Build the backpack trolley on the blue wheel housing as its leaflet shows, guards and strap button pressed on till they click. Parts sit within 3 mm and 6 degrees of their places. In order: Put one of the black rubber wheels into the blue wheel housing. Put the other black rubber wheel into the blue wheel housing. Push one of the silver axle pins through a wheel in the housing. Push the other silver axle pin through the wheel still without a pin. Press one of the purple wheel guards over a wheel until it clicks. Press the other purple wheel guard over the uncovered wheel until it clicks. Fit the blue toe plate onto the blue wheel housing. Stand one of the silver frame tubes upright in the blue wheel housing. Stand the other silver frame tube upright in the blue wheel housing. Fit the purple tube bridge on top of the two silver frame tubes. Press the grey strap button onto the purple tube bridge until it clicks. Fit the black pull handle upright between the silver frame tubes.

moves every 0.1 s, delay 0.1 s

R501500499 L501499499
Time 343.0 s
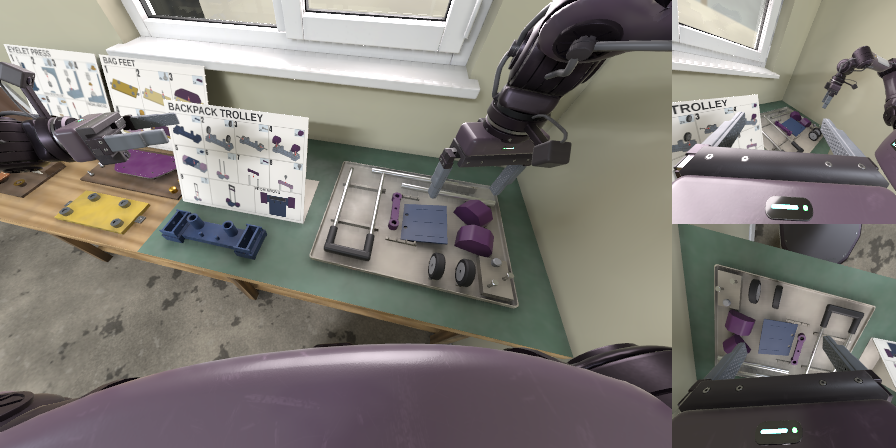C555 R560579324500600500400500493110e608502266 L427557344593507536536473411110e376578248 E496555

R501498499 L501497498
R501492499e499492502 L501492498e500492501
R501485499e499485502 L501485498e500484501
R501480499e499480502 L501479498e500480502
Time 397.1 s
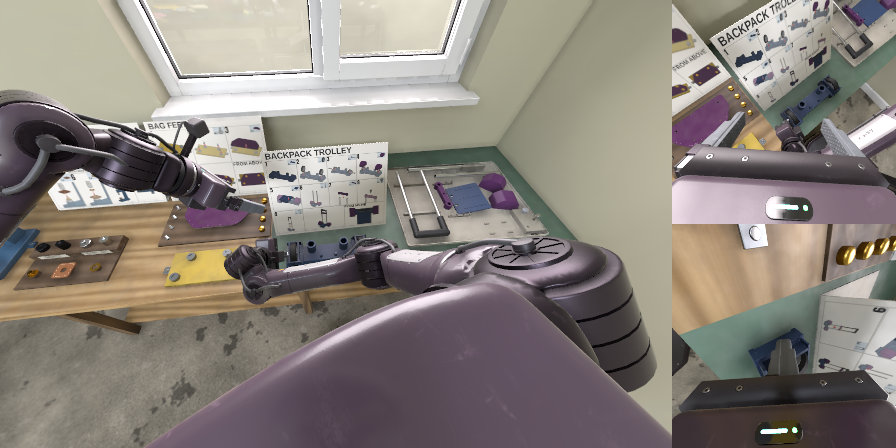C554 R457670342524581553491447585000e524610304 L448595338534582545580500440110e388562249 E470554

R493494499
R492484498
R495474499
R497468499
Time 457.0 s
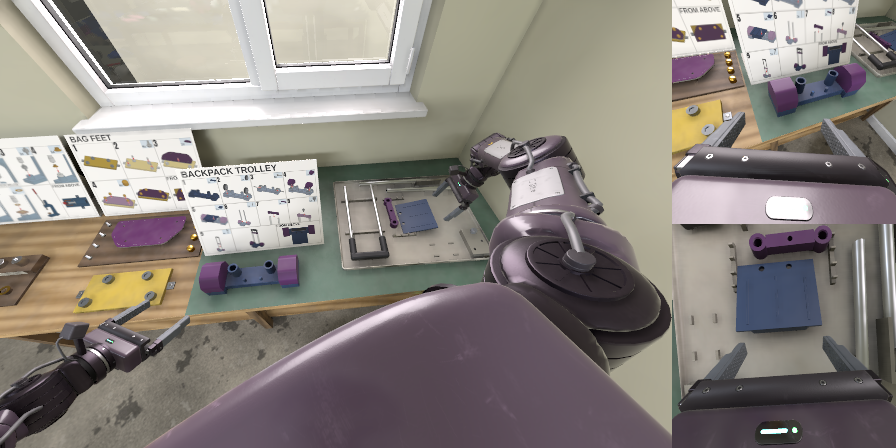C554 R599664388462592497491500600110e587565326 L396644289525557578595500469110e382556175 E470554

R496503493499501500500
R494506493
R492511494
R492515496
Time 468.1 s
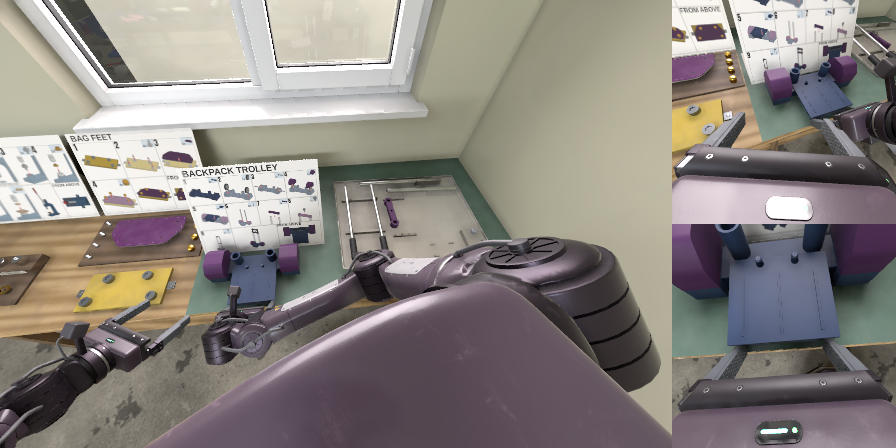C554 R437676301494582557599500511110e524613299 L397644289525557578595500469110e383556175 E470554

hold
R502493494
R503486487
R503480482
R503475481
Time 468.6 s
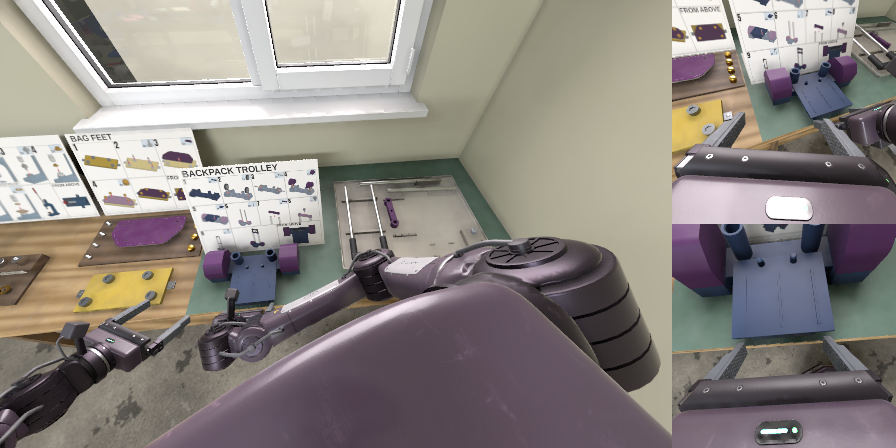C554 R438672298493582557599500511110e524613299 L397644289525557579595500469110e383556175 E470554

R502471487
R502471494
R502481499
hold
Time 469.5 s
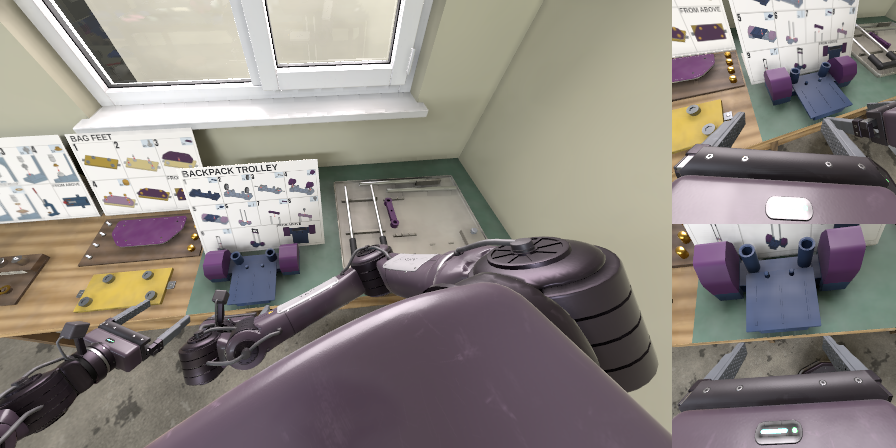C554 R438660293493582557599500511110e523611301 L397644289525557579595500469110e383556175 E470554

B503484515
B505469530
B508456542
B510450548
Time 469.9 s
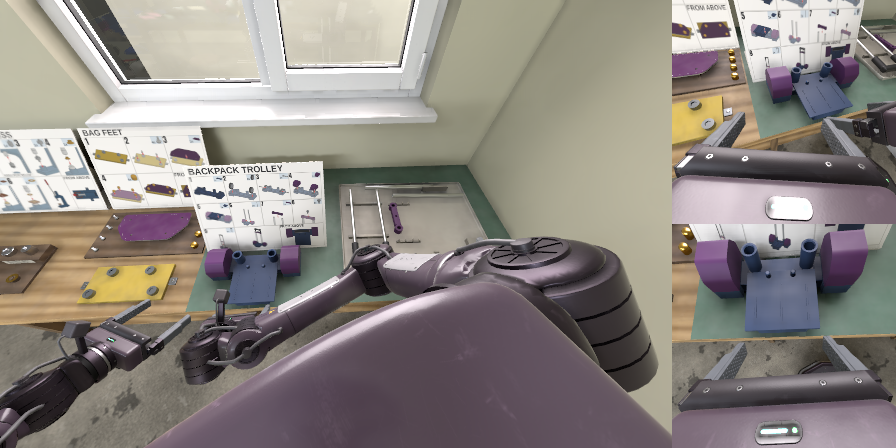C554 R439660294494582557599500511110e525611301 L398644290526556579595500469110e382556177 E470554

B510452547
R499500499 B507460539
B504474525
hold
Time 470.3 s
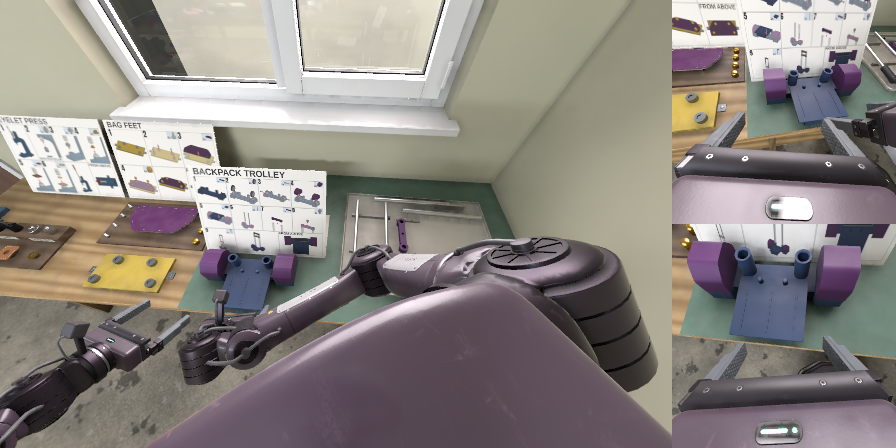C554 R437660292493582557599501511110e521611299 L396643289525557578595500469110e379556174 E470554

hold
hold
hold
hold
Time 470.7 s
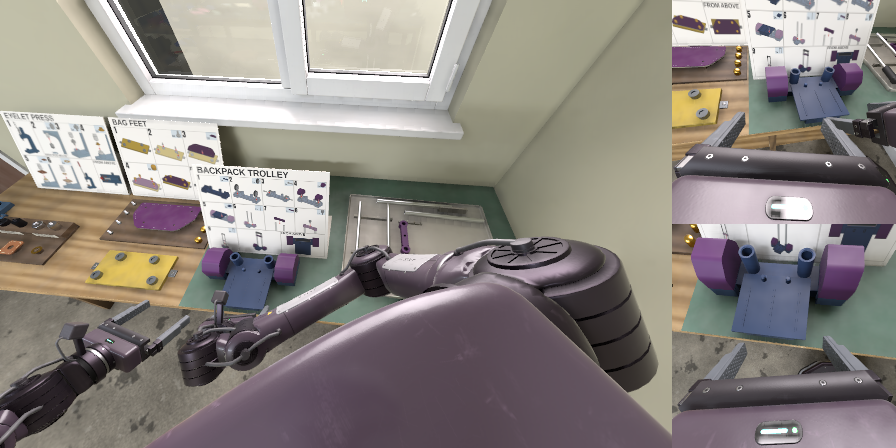C554 R438660293494582557599500511110e524611302 L397644289525556579595500469110e384556176 E470554

hold
hold
hold
hold
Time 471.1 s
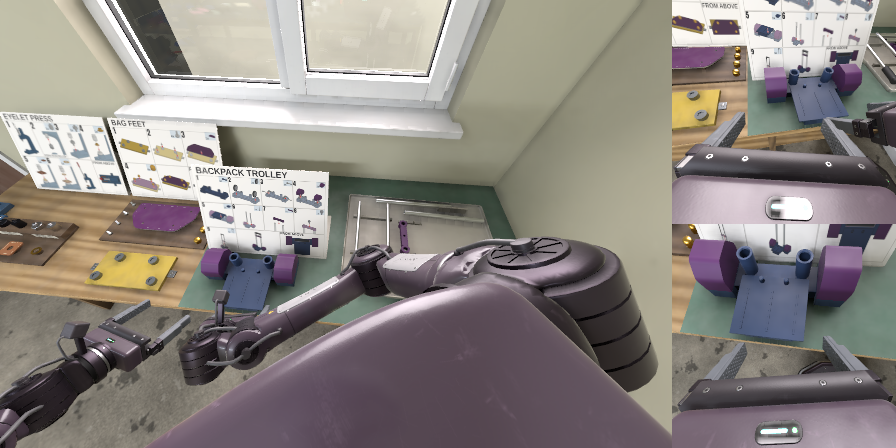C554 R438660293493582557599500511110e523611301 L397644289525557578595500469110e382556175 E470554

hold
R506496506501498498460
R512492515502496496460
R520487528504493493460
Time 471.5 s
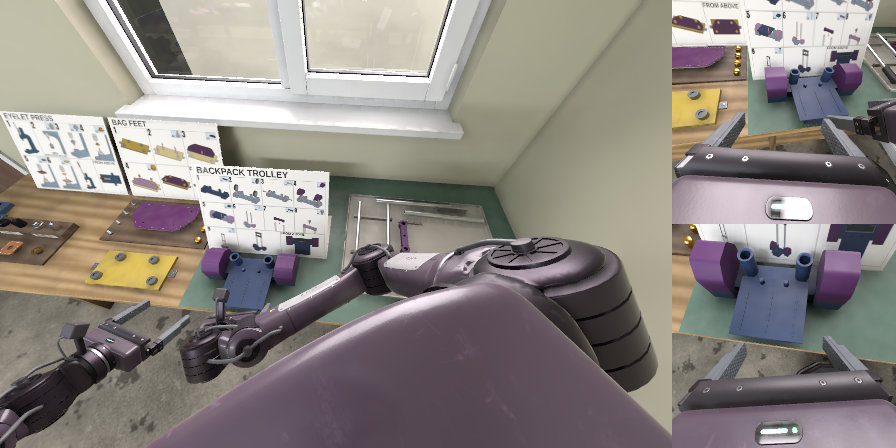C554 R440659295494581558599498513110e524611302 L397644289525557579595500469110e383556176 E470554

R527482538506490489500
R532480543506489487500
R535481544506489486460
R539484542505488484460
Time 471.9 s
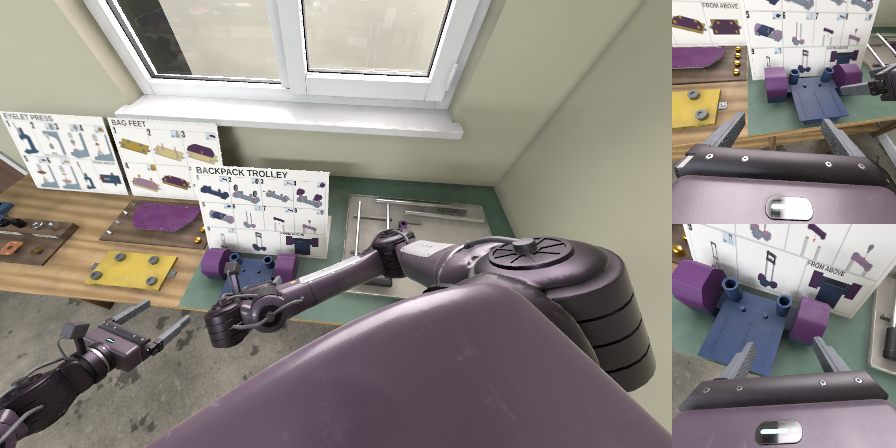C554 R451652312498577563594480527076e534609310 L397644289525557579595500469110e383556175 E470554

R542487540504488483464e538492513
R546491538503488482500e540491510
R548494536502488481500
R550498533501488480500
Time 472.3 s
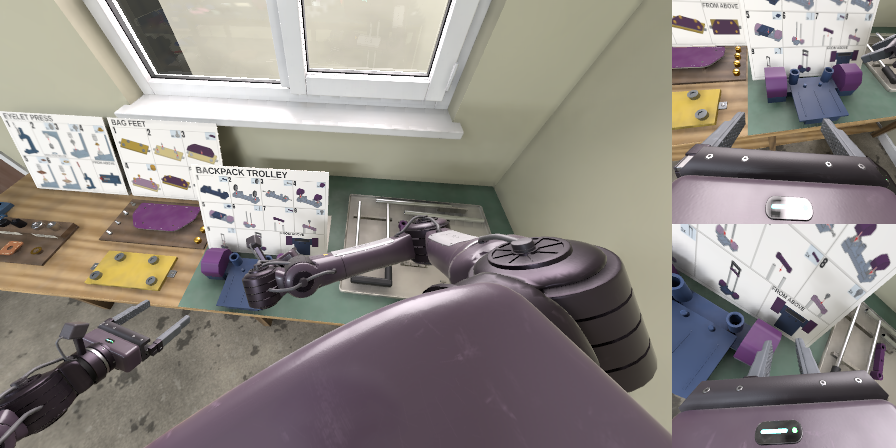C554 R470647329506574568579455542033e552605316 L396644289525557579595500469110e382556175 E470554

R552500532500489480500
R553501531498490480500
R553502529496491480500
R554504527494492481500
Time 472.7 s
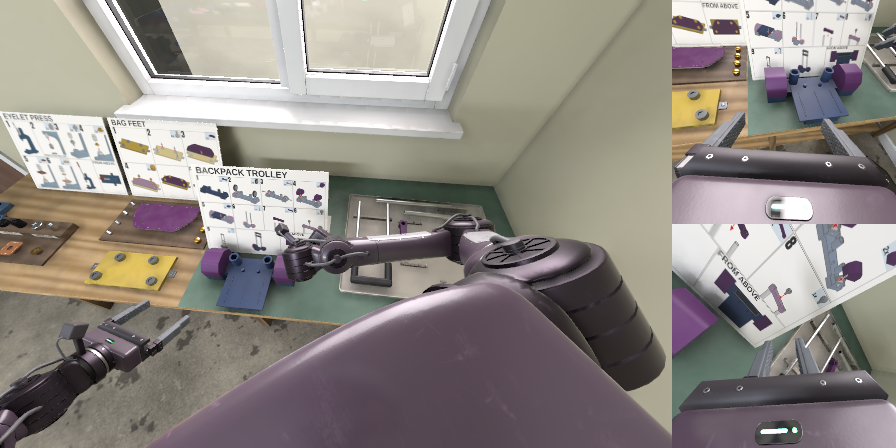C554 R492647343516572568553436555033e571602314 L396644289525557579595500469110e382556175 E470554

R555506527493492481500
R555506526492493482500
R555506525490495483500e520508467
R555507524489496483500e510517462
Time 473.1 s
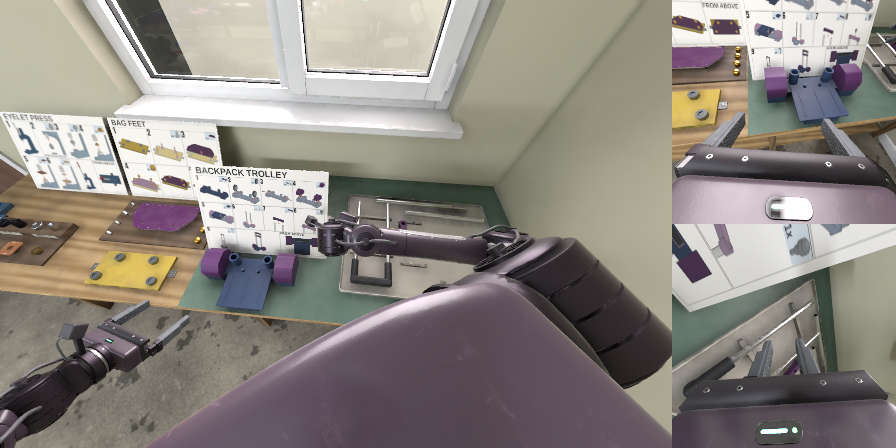C554 R516649355529573562527432568033e587600304 L396644289525557579595500469110e382556175 E470554

R556507523488497484500e500520465
R556507523487498486500e489522471
R556508523486499487500e479522481
R556509522485500489500e471520493
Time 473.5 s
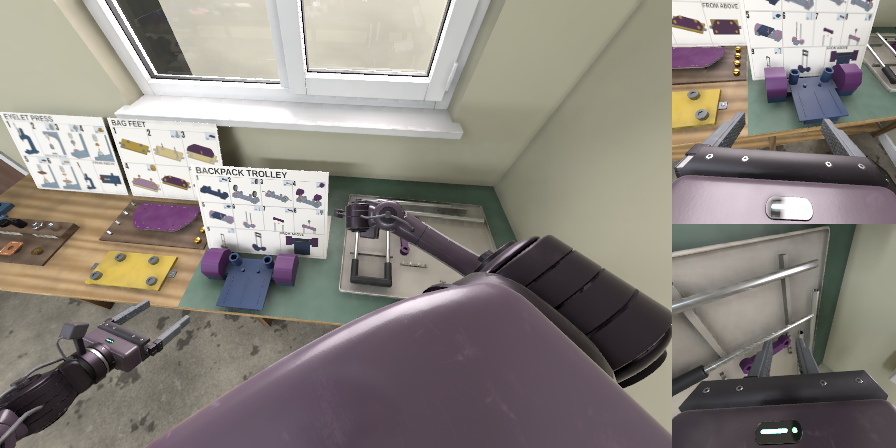C554 R541653366544576549509443581033e588609288 L396644289525557579595500469110e382556175 E470554

R555508522485501491500e469516506
R554509521484502492500e470509518
R554509520484503493500e475501528
R553509520484503496500e484490537
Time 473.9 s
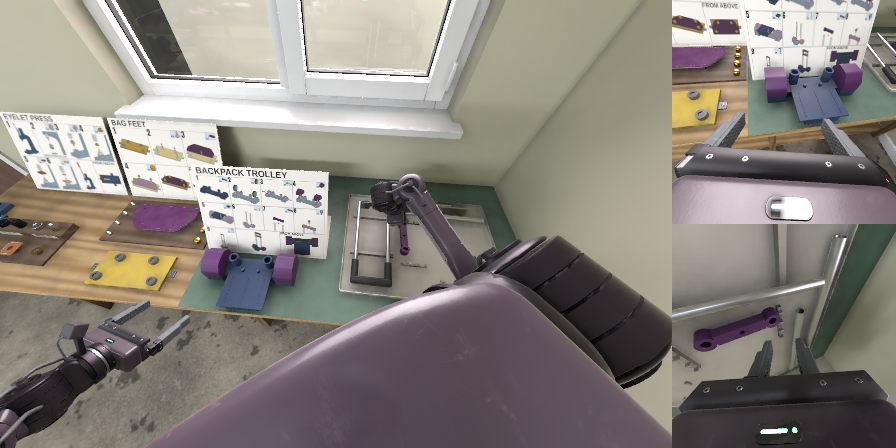C554 R565658375555578529503463593033e576615289 L396644289525557578595500469110e382556175 E470554

R550509520484504498500e499478543
R545509518486505499500e511468542
R539507514488504500500e515463540
R534505511490504501500e513459538
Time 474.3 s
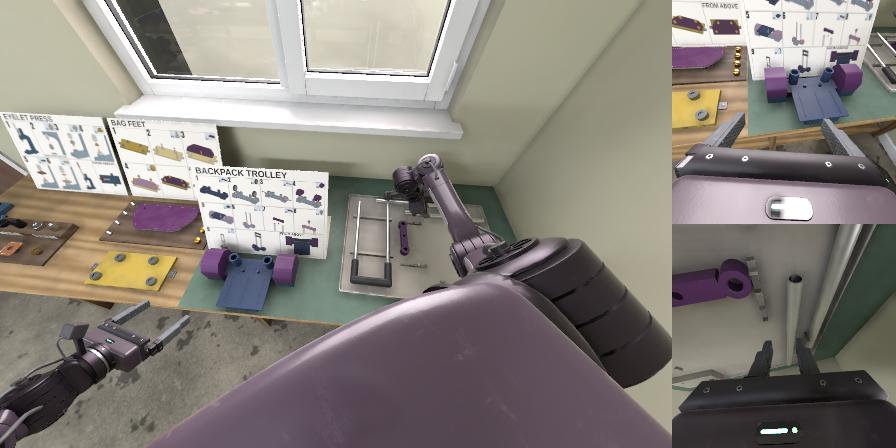C554 R587663383559581507508486599033e575607305 L396644289525557578595500469110e382556175 E470554

R527503508492503502500e508463531
R520502505494502501500e503469525
R515502504495502501500e497471523
R513500503497502501500e495477518
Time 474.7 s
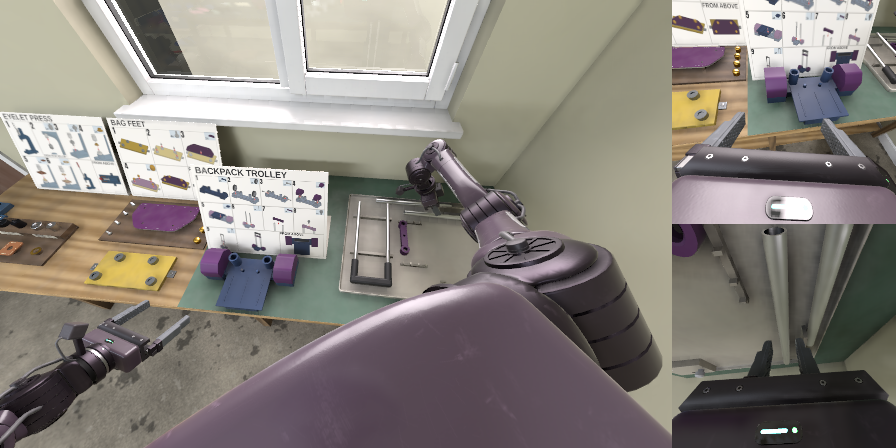C554 R597665386557582494512498599033e579591319 L396643289525557578595500469110e382556175 E470554

R508500501e497488509
hold
hold
hold
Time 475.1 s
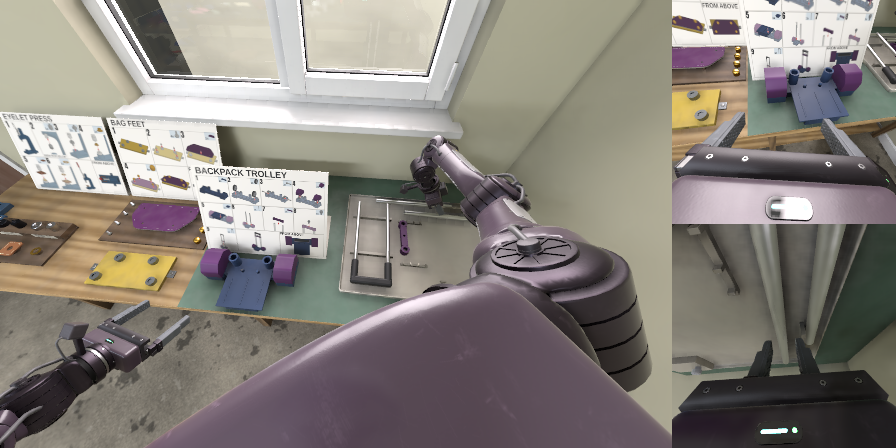C554 R601665387557582492514500599033e578584323 L396644289525557578595500469110e382556175 E470554

R500499499
hold
R501502497
R503506494
R506511494e501500499
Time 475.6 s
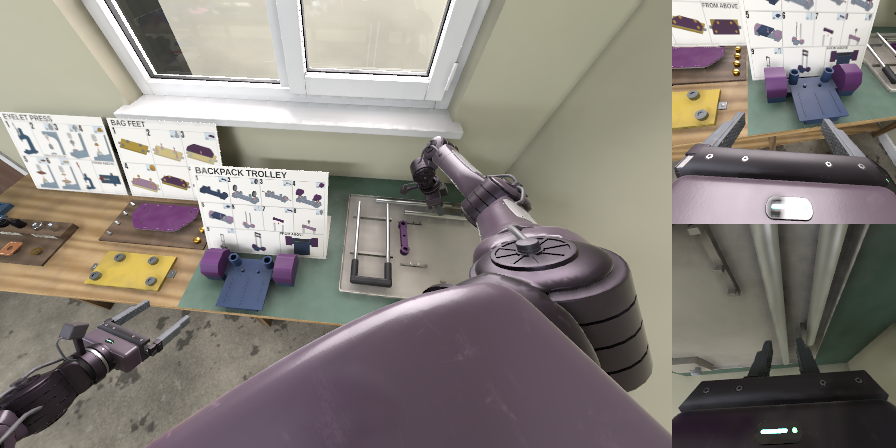C554 R601666387557582492514500599033e579585323 L396644289525557578595500469110e382556175 E470554

R510515496e497496504
R512516497e495494506
R510513497e494496506
R507508498e494498504
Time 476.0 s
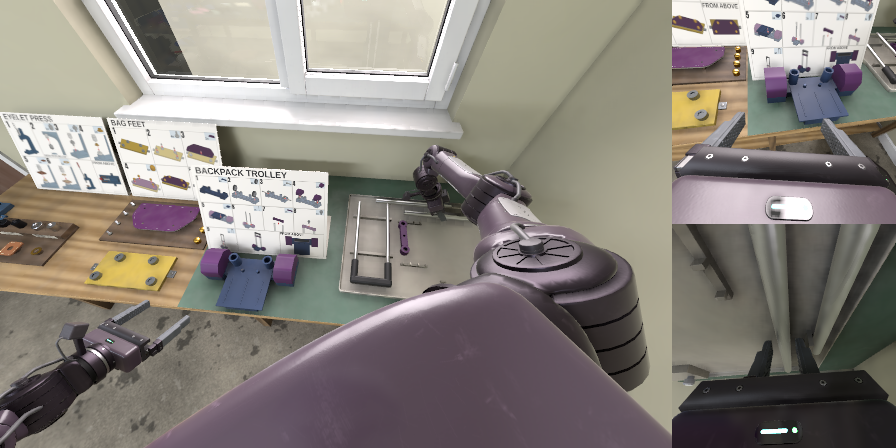C554 R605673385557582492514500599033e578584324 L396644289525557578595500469110e382556175 E470554

hold
hold
hold
R500499499500500500467
hold
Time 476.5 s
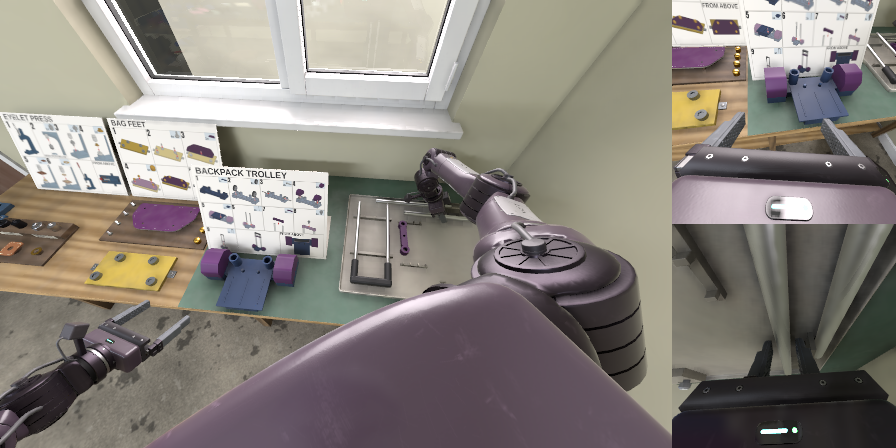C554 R606675385557582492514500599033e578583324 L396644289525557578595500469110e382556175 E470554

hold
hold
hold
hold
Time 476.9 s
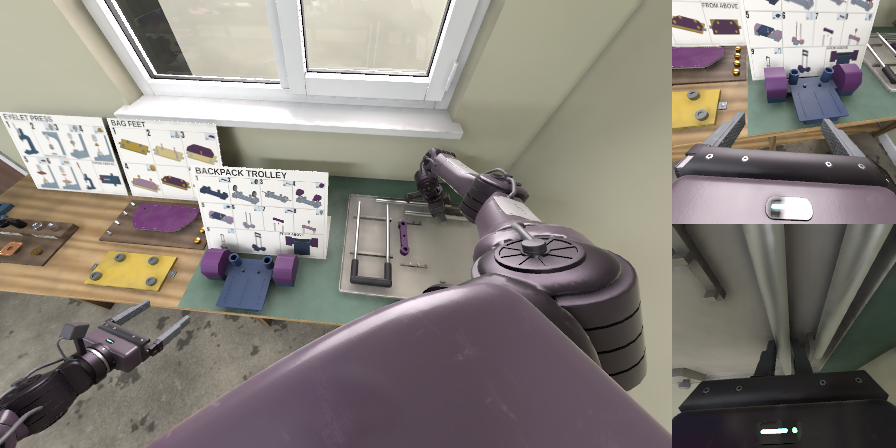C554 R606675385557582492514500599018e577583324 L396644289525557578595500469110e382556175 E470554

hold
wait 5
R499498497
hold
R500499498
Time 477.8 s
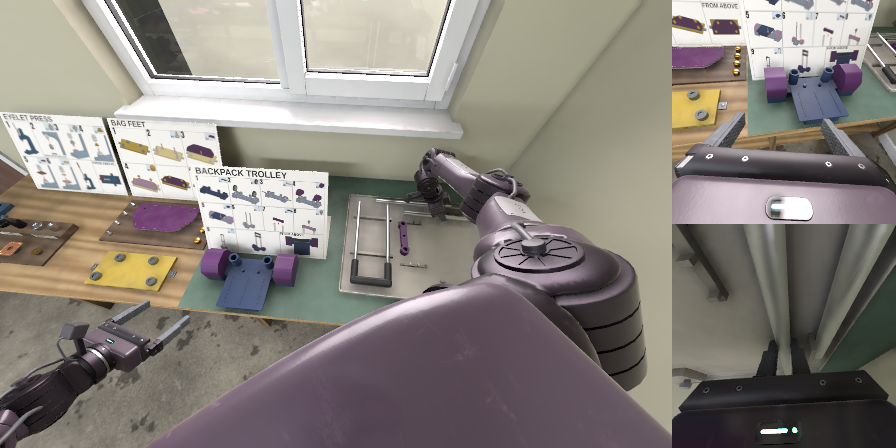C554 R606675385557582492514500599018e578583324 L396644289525557578595500469110e382556175 E470554

R500499498
hold
R500498499
R500492499
R499484498
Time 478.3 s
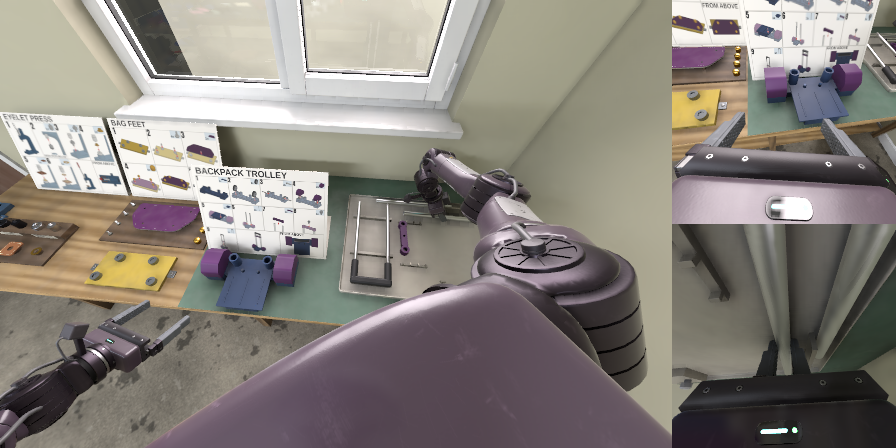C554 R606675385557582492514500599018e578583324 L396644289525557578595500469110e382556175 E470554

R493476496501500502500
R485473495501500503500
R483478499502500503500e505484505
R487488499501500503500e500477511
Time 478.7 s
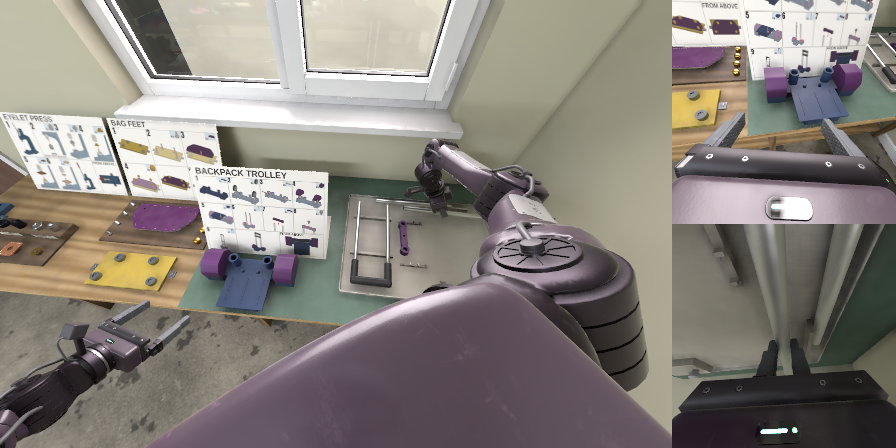C554 R603666384555583493514499599018e583580323 L396644289525557578595500469110e382556175 E470554

R494494494499501502500e499477510
R495495493
R494495495500501502500
R493495496e500496501
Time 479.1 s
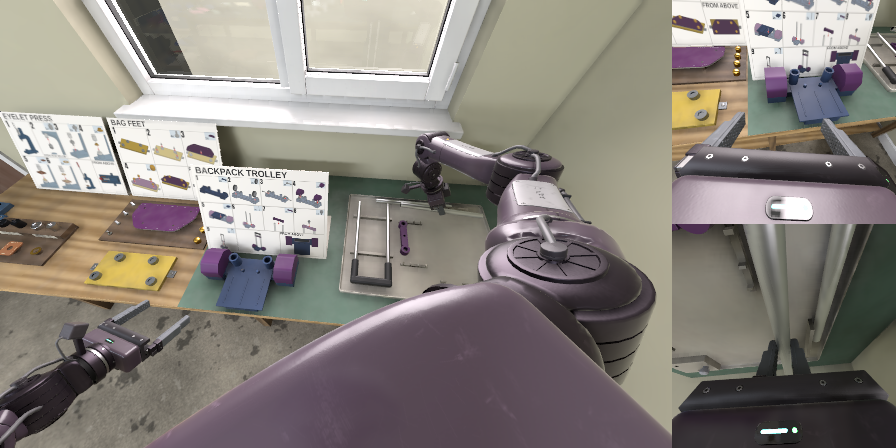C554 R599662383552585493514499599018e585571326 L396644289525557578595500469110e382556175 E470554

R493494497501500502500e501492502
R491494497501500502500e501491502
R491495496500500502500e500493502
R492495497500500502500e499493502
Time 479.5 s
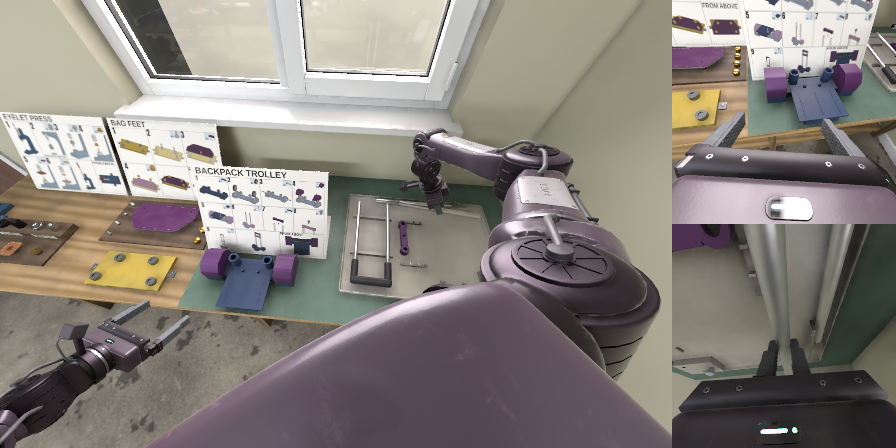C554 R595660382549587494515499599018e586568326 L396644289525557578595500469110e382556175 E470554

R493494497e499492502
R493494497501501502500e500494502
R490494496501501503500e501494501
R474486492501500506500e503483501
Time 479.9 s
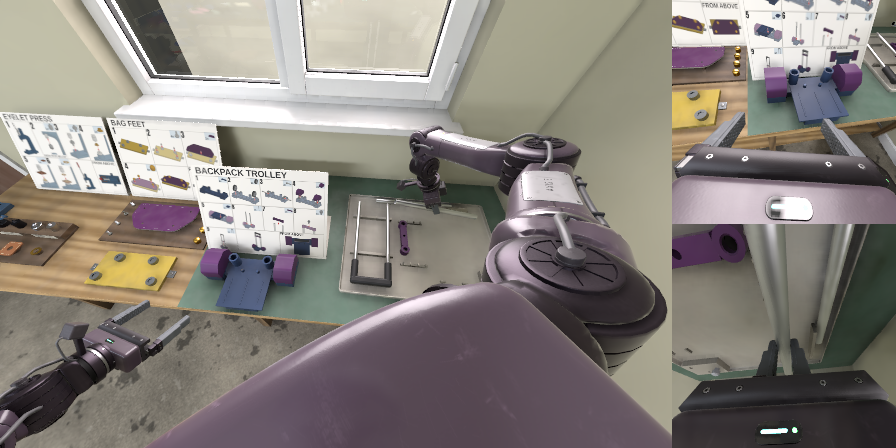C554 R592658381547588494515499599018e587564326 L396644289525557578595500469110e382556175 E470554

R457477487502501510500e506474500
R448473484503502512500e507474499
R446474483503502512500e505479499
R444476484503501513500e503482499
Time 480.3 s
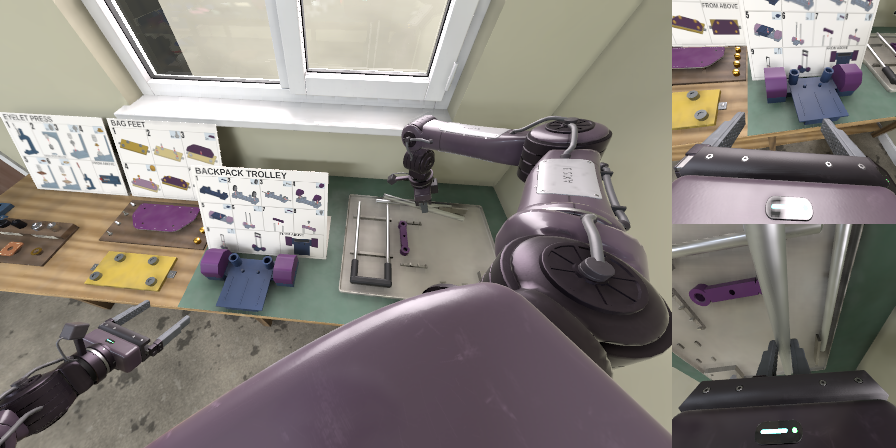C554 R575650376535594497517497599018e590555325 L396644289525557578595500469110e382556175 E470554

R444478484503501513500e501483500 Le499500503
R443480484503502514500e500489500 Le499502502
R443480484503502514500e499496500
R442480485503501514500e499497501
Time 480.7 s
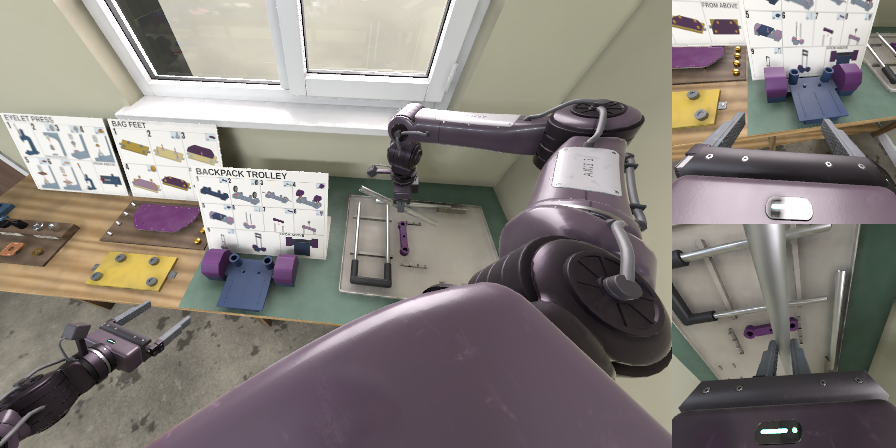C554 R551642370516599501520496598018e592549324 L396645289525557578595500469110e382556175 E470554

R442480485503501514500e496498503
R442481484503501514500e494497504
R441482484503501514500
R441483484504502514500
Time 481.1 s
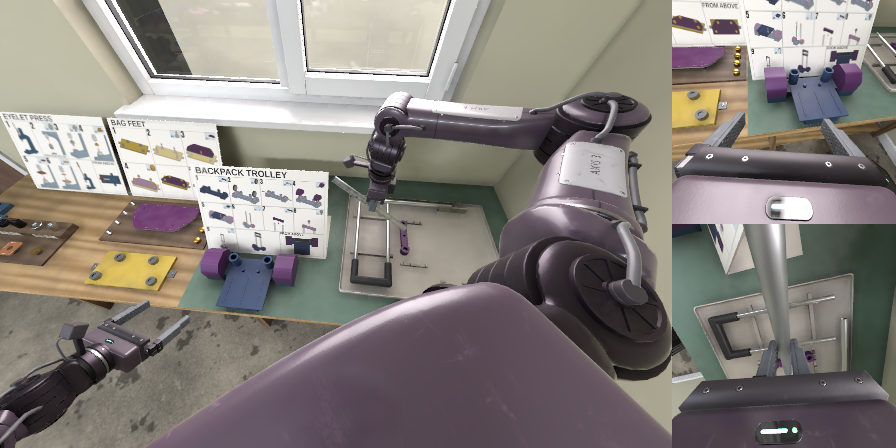C554 R525632363495600505523496597018e591547325 L396643289525557578595500469110e382555175 E470554

R442484484504502514500
R442485484503501514500
R442485484503501514500
R442485484504501514500
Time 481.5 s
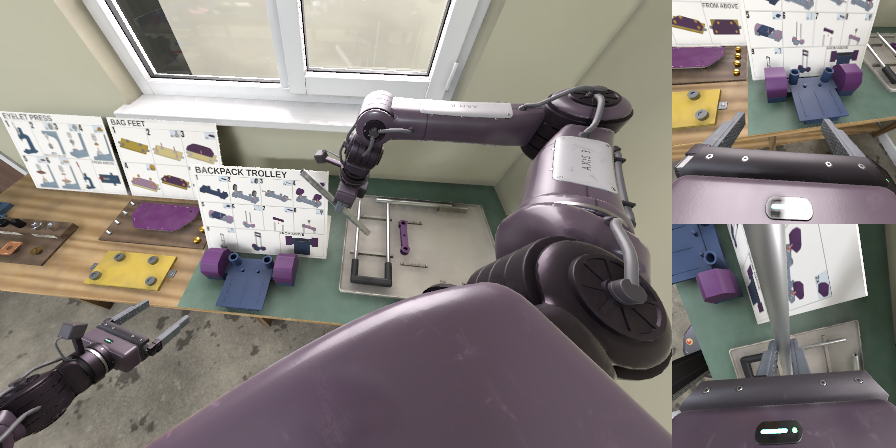C554 R499625356475596511526496597018e586546328 L396643289525557578595500469110e382555175 E470554

R442486484504501514500
R442487483503502515500
R442489483503502515500
R442489484504501514500
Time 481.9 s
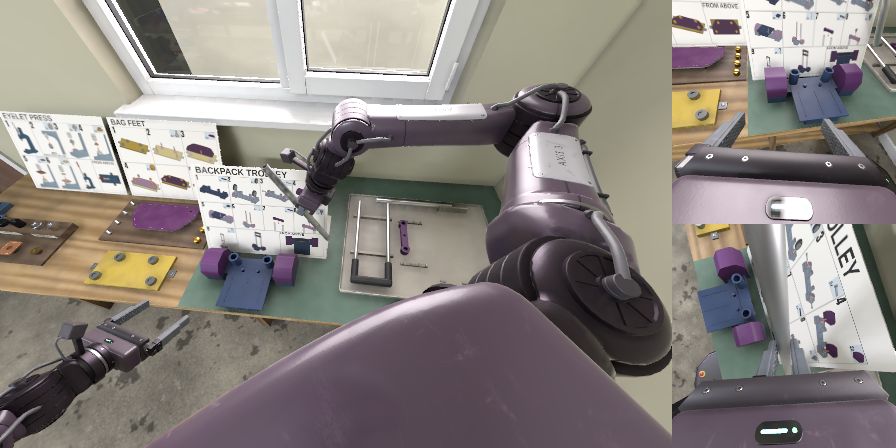C554 R473620349456588516529497596018e577548333 L396643289525557578595500469110e382555175 E470554

R442490485504501514500e467505511
R442493485504502515500
R442495484504502515500
R442497484504501514500
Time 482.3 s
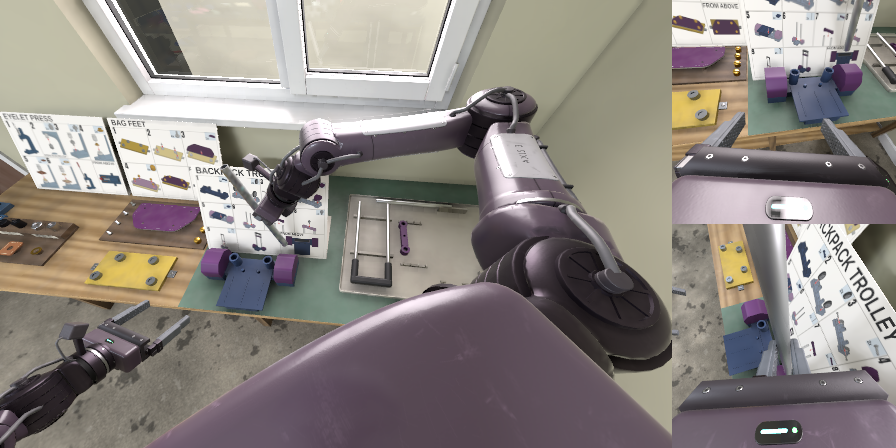C554 R447617342439576522532498595018e563552338 L396644289525557579595500469110e382556175 E470554

R444499485504501514500
R453505487503502512500
R466510490503501509500e473515498
R483512495502500506500
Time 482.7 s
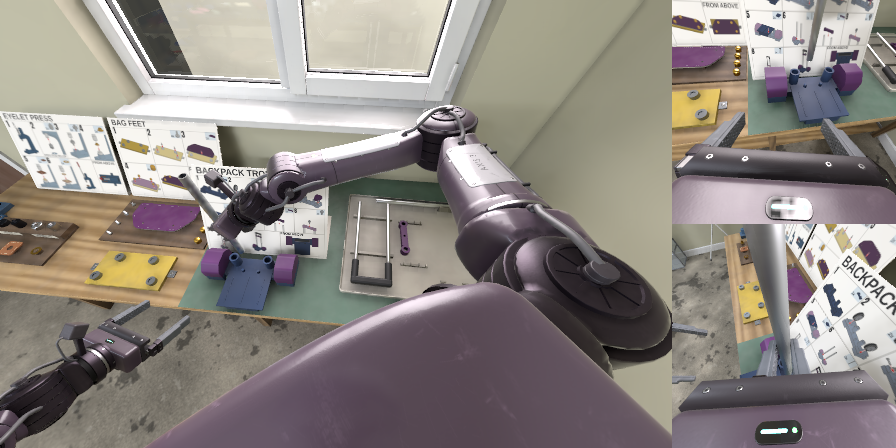C554 R422617336426562527534500594018e547560339 L396644289525557578595500469110e383556175 E470554

R496513499
R502510501
hold
R502501500
